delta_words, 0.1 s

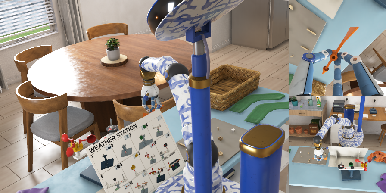R -44 865 1620, 2 100 -1, -74 2 67, 8, tips 0 -25 147, 4 2 146, -6 3 146. Base. Camera 1048, -4 43 90, 100 10 0

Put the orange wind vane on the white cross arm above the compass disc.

R left 54 up 21 near 25 tipnear 1 ccw 1 close 8t500513495i491490493m508491494
